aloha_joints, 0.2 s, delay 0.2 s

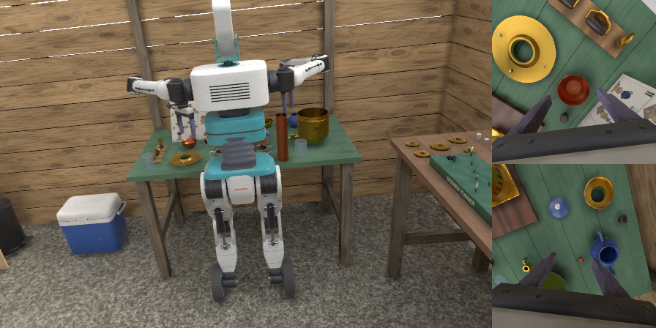R joints 91 45 -99 79 -88 82 -26, 540 -301 898, 0 0 -100, 86 -51 0, 86. L joints 91 55 -112 97 88 -69 -3, 464 311 828, 0 0 -100, 72 70 0, 110. Torso joints 373. Base. Camera -1606 -91 1619, 89 3 -45, -1 -100 -10
[1.594, 0.958, -1.956, 1.694, 1.536, -1.208, -0.056, 0.86, 1.589, 0.792, -1.731, 1.383, -1.531, 1.431, -0.451, 0.67, 0.373, 0.000, 0.000, 0.000]

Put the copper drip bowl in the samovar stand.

[1.529, 0.921, -1.997, 1.643, 1.504, -1.116, -0.053, 0.86, 1.590, 0.793, -1.731, 1.384, -1.531, 1.431, -0.450, 0.67, 0.372, 0.000, 0.000, 0.000]
